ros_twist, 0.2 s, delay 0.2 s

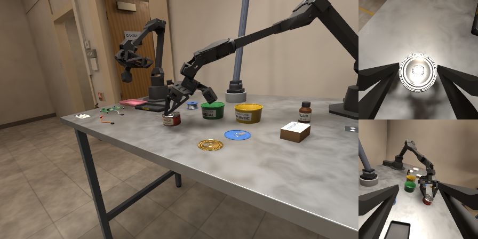R 288 -305 1082, 5 99 -11, 95 -1 31, 66. L 413 -79 899, 18 -52 -83, -95 -32 0, 64. Camera 894 335 1060, -75 -59 -30, -60 80 -8

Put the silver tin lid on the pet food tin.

right_twist: {linear: {x: 0.000, y: 0.000, z: 0.000}, angular: {x: 0.00, y: 0.00, z: 0.00}}
right_gripper: {position: 0.066}
left_twist: {linear: {x: -0.001, y: -0.003, z: 0.001}, angular: {x: -0.01, y: 0.00, z: 0.00}}
left_gripper: {position: 0.062}
